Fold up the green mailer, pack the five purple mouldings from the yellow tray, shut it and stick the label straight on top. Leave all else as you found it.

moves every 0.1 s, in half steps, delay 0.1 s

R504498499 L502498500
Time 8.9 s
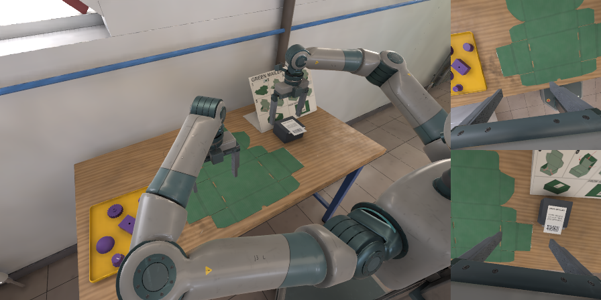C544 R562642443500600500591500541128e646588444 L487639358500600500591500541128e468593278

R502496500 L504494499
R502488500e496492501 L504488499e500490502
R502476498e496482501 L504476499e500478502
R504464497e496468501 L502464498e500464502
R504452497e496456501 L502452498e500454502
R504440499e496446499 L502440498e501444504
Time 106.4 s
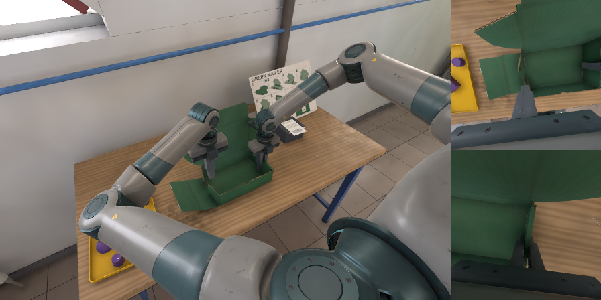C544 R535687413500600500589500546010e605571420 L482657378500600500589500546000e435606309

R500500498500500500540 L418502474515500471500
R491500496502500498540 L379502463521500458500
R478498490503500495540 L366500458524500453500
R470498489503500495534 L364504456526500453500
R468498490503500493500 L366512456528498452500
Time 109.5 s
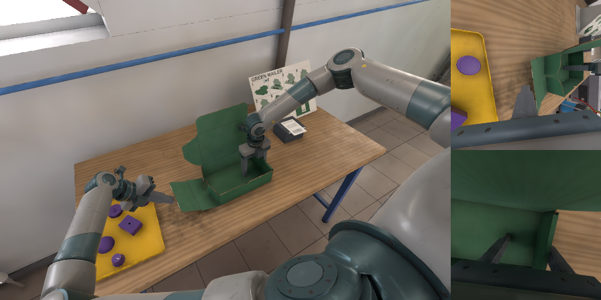C544 R526690410502600501589497546083e595575418 L444678367557576530568435536000e426617265

L549438525500500498510
L554452529502500498500
R508522499 L561466532503500495520
L565484535
L565500535503500493525
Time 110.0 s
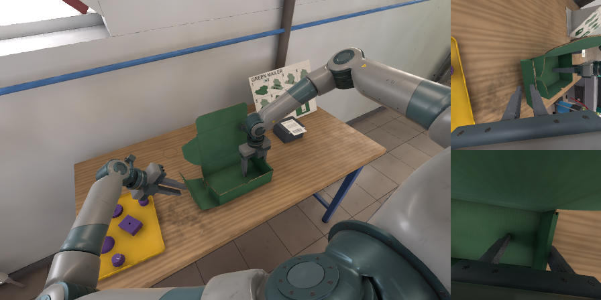C544 R527690410502600501589498546083e596575418 L455668372558575531567434535030e425615267

L563512533
L560520530501500496507
L562522529
L561520532500500500497
L563512531
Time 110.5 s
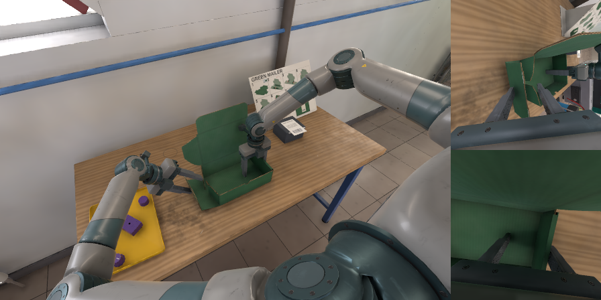C544 R527690410502600501589498546084e596575418 L466670379560573532565432534062e428620272

L563502533499500504483
L561498532496500509500
L556500528492500514500
L543508523494500511500
hold
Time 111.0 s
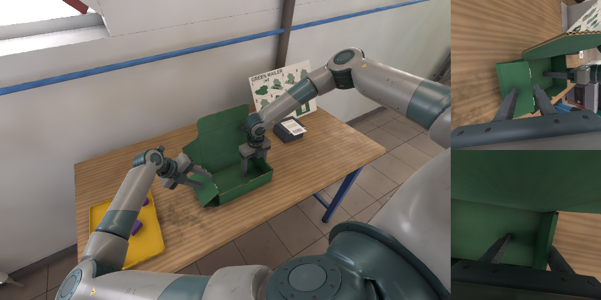C544 R526690410502600502589498546083e595575418 L476670384556577530568436536045e430621279

hold
hold
hold
hold
hold
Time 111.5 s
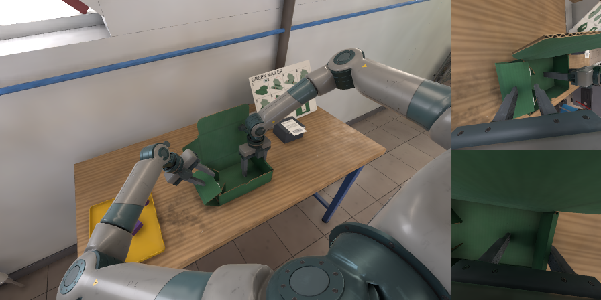C544 R527690410502600502589497546083e596575418 L478669385552581528571441538044e430620283

hold
hold
hold
L509500502e499500496
L500480498505502493504
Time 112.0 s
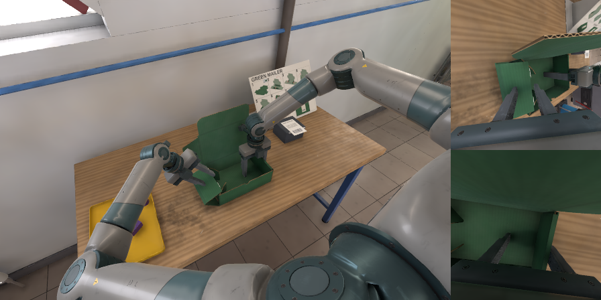C544 R527690410502600502589498546084e596575418 L478669385552581528571441538044e430620283

L488454492506502489500
L475430486508502486507
R510522500 L453416476511502482500
L437420467512500479505
L414448455512500477500
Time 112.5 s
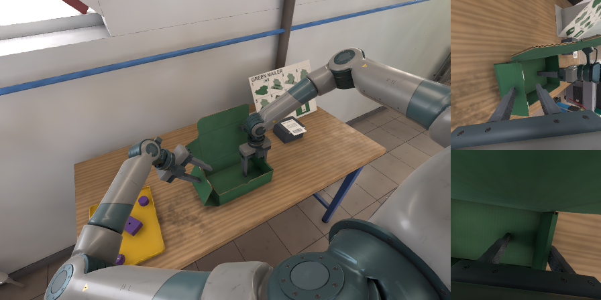C544 R527690410501600501589498546084e596575418 L474659383559575530567434535060e428616279

L403480449512500477500
L412514453509500480500
L428534462507500484500
L444548470506500489500
L451556475504500491500
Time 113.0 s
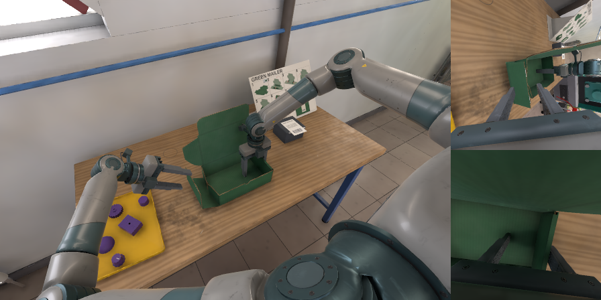C544 R527690410502600501589498546084e596575418 L457658374568564535557423530060e425615267

L453578474504500491500
L455594478504500491500
L468580481
L482550491
hold
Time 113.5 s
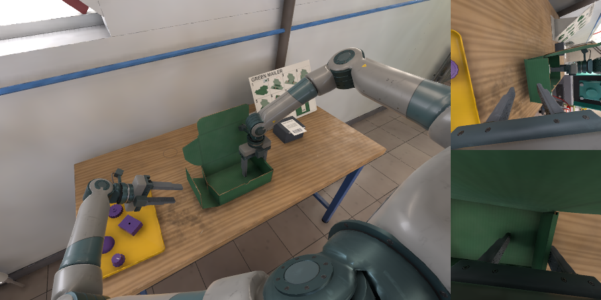C544 R527690410502600501589498546084e596575418 L448672369572559537552419527060e428622265

L500506500
hold
hold
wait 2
L540508519e504506511
L574514537
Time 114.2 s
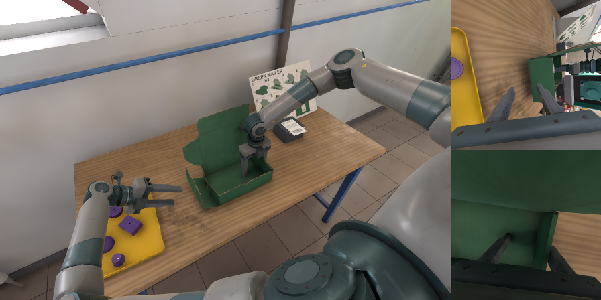C544 R527690410502600501589498546084e596575418 L448674369572559537552419527060e429622265

L587514543
L574506537
L556504528
L547506524
L540510521
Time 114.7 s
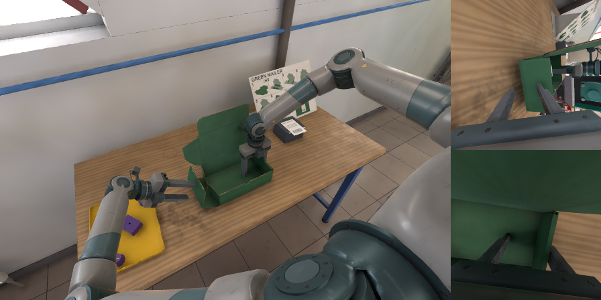C544 R527690410502600501589498546084e596575418 L461676376572559537552419528060e431625268

L536510518
L533498516
L533484516500500500497
L536472518499500504500
L536470518498500509496
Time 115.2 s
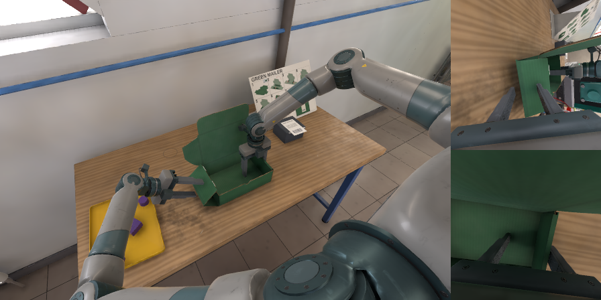C544 R527690410502600501589498546084e596575418 L468676379572559538552419527057e433627270

L538472519494500513500
L540478521491500518496
L543484523488500523500
L543488523486500525492
L538496519487500527500
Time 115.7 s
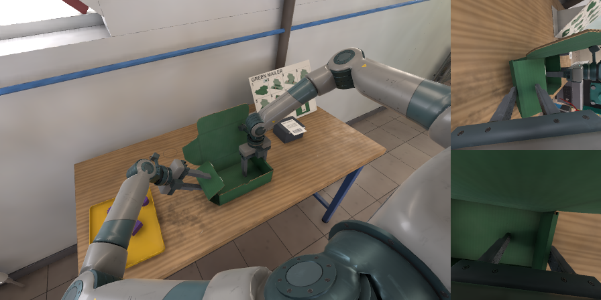C544 R527690410502600501589498546084e596575418 L475671383565568534560427532044e431624274

L532500517487500527500
L523502512
L511502506494500511500
L505502503
hold
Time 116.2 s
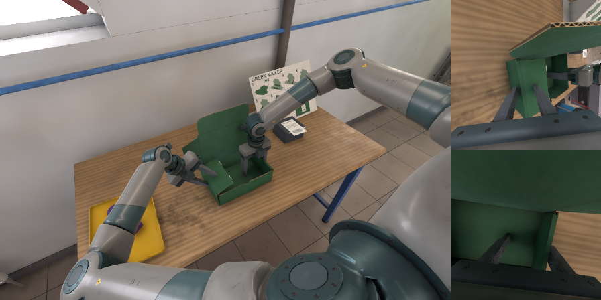C544 R527690410502600501589498546084e596575418 L480671386554579529570438537044e431621282

hold
hold
L505504503494500511500e498486521
L507508503488500523494
L507510503482502534500
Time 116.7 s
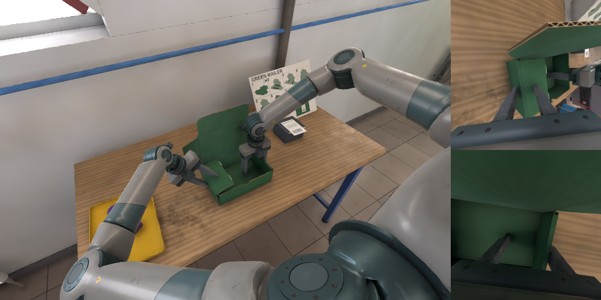C544 R527690410502600501589498546084e596575418 L480672386552581528571441537043e431621283

L505512503479500540494
L502516502477500543500
L502520502477500543500
L502530502477500543497
L505538503479500542500
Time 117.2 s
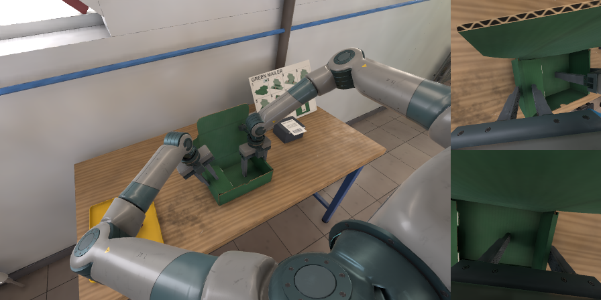C544 R527690410502600501589498546084e596575418 L481674386529595515584467544031e432616295

L507552503481500540504
L507564503482500536509
L505568503485500529500
L500558500488500523500
L495544497493500516500
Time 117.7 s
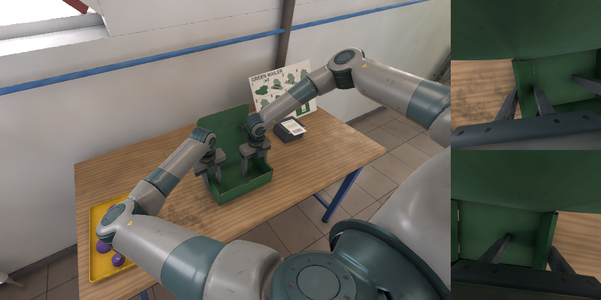C544 R527690410501600501589498546084e596575418 L482684387505600503589494546041e439616309

L488528492496500509487
L482512491
L480502489500500500475
L480500489
L482500491498500502500
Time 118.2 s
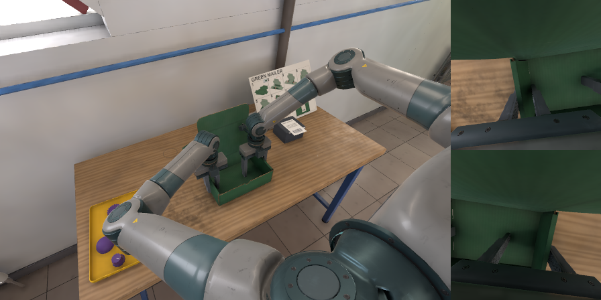C544 R527690410501600501589498546085e596575418 L481688386501600501589499546026e441617310

L489500494499500504490
L493500495497500505491
L493502497498500502491
L495502497498500502491
L498506500498500502493
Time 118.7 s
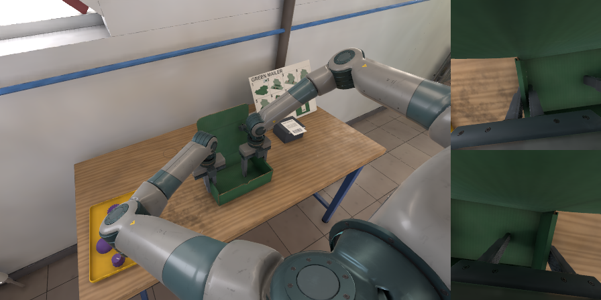C544 R527690410501600501589498546084e596575418 L479688385501600501589499546013e440617309

L500514500498500502494
L502520502500500502495
L502528502500500500495
L502534500500500500495
L502538500
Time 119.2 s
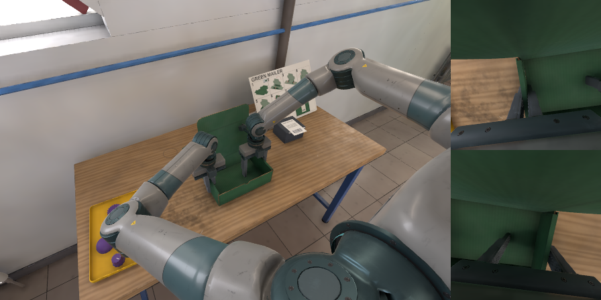C544 R527690410501600501589498546084e596575418 L479688385499600500589500546010e440617309

L502538500500500498504
hold
L504532499
hold
hold
hold
